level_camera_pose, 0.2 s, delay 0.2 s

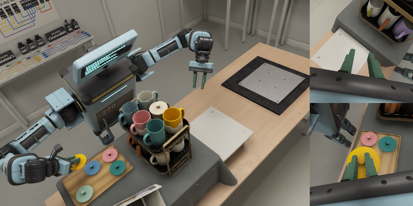R -501 840 559, 28 71 65, 91 1 -41, 17. L 94 784 888, -23 82 -53, -92 0 40, 31. Base. Camera 1237, -11 69 71, 99 16 0
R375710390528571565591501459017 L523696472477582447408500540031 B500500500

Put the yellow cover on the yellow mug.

R393686394535571562587501450000
